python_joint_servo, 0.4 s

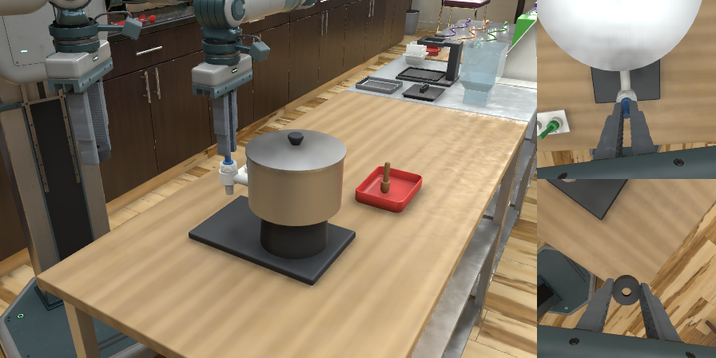R joints 97 28 -91 103 -84 91 -151, 585 -97 228, 0 0 -100, 72 -70 0, 41. L joints 90 33 -90 101 -90 90 -89, 606 144 173, 0 0 -100, 39 -92 0, 10. Torso joints 714. Base. Camera 1357 -352 568, -69 55 -46, 63 78 -1
right.servo_j([1.694, 0.493, -1.581, 1.801, -1.459, 1.593, -2.635])
right.gripper.move(0.041)
left.servo_j([1.578, 0.574, -1.567, 1.771, -1.567, 1.579, -1.546])
left.gripper.move(0.010)
torso.move(0.714)
base.move(0.000, 0.000, 0.000)

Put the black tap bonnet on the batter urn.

right.servo_j([1.694, 0.493, -1.581, 1.799, -1.459, 1.593, -2.636])
right.gripper.move(0.031)
left.servo_j([1.565, 0.574, -1.572, 1.773, -1.583, 1.567, -1.544])
left.gripper.move(0.000)
